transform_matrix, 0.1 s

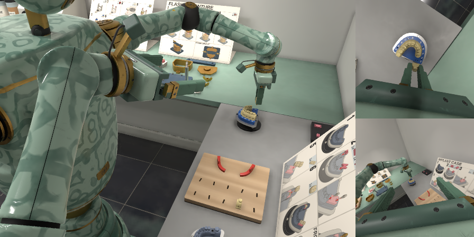R 370 -1 1287, 43 85 -29, 88 -47 -7, 110. L 507 509 963, 2 -2 -100, -25 97 -3, 15. Base. Camera 548 -469 1533, -29 76 -58, 94 35 0
right matrix: 0.195 0.880 0.432 0.370 0.228 -0.470 0.853 -0.001 0.954 -0.068 -0.292 1.287; gripper: 0.110
left matrix: -0.969 -0.246 0.020 0.507 -0.246 0.969 -0.025 0.509 -0.014 -0.029 -0.999 0.963; gripper: 0.015
base: 0.000 0.000 0.000

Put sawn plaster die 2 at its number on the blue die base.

right matrix: 0.194 0.881 0.432 0.370 0.227 -0.469 0.854 -0.001 0.954 -0.068 -0.291 1.287
left matrix: -0.972 -0.234 0.026 0.508 -0.234 0.972 -0.020 0.512 -0.021 -0.026 -0.999 0.951; gripper: 0.000
